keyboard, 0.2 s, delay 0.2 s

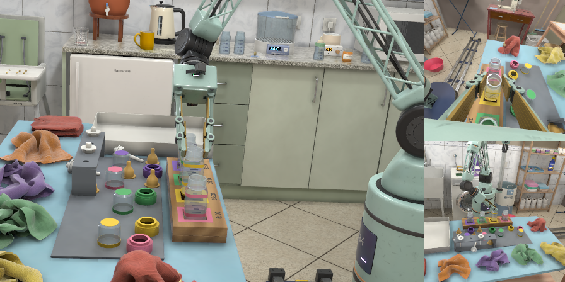R -5 502 1488, 7 64 -76, -99 0 -10, 44. Base. Camera 683, 2 31 95, 100 -8 0

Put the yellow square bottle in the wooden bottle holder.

> f9 s1 x5
